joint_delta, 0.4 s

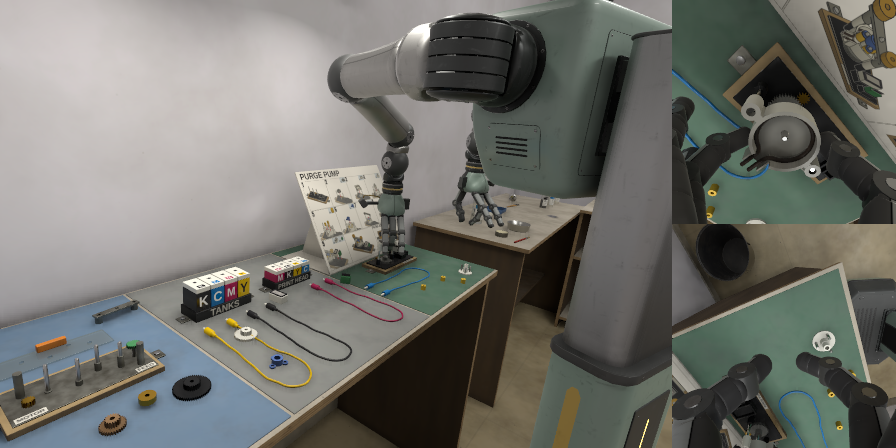R joints 107 52 -124 116 -67 0 -30, 461 -281 147, 1 0 -100, -100 -3 -1, 19, tips 0 -19 145, 23 102 129, 0 18 146, -23 102 129. L joints 91 0 -116 77 -64 7 -38, 527 -31 78, -1 -1 -100, 90 -43 -1, 51, tips 0 36 145, 23 -78 145, 0 -33 146, -23 -78 145. Torso joints 821. Base. Camera -362 702 427, 82 -51 -26, -51 -86 7

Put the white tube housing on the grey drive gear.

R500500500500500500500501t500500500i500500500m500501500r500500500 L489496494491507495496485t500486498i500500500m500520496r500500500 B500500500
